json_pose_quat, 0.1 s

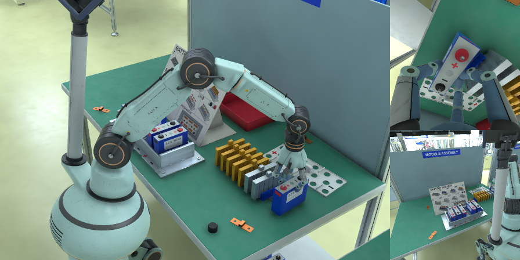R 437 -324 104, 0 0 -100, -10 100 0, 27, tips 0 -35 146, 6 13 140, -6 13 140. Base. Camera -502 -1191 1153, 45 70 -56, 84 -54 0
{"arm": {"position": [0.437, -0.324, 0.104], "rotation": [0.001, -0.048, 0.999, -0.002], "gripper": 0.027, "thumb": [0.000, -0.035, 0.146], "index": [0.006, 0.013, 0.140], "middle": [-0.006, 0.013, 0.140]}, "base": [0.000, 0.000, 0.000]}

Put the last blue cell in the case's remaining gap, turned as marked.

{"arm": {"position": [0.435, -0.318, 0.146], "rotation": [0.001, -0.030, 1.000, -0.002], "gripper": 0.012, "thumb": [0.000, 0.002, 0.129], "index": [-0.012, -0.006, 0.124], "middle": [0.011, -0.006, 0.124]}}
